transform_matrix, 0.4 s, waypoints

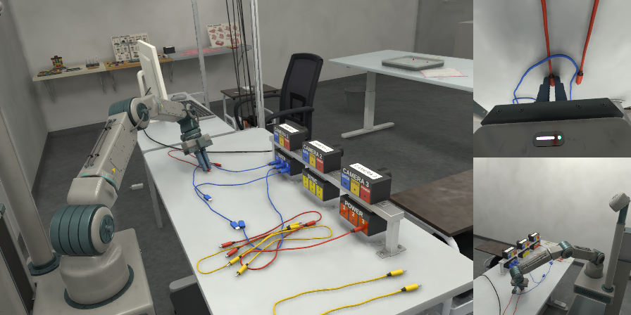R 484 464 16, 16 -42 -89, 94 35 0, 9. Base. Camera 166 -804 609, 30 87 -40, 93 -37 -9
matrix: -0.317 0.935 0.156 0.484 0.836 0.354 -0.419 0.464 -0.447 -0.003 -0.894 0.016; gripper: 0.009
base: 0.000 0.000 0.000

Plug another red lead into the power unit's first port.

matrix: -0.325 0.932 0.160 0.494 0.833 0.362 -0.417 0.430 -0.447 -0.002 -0.894 0.097; gripper: 0.000
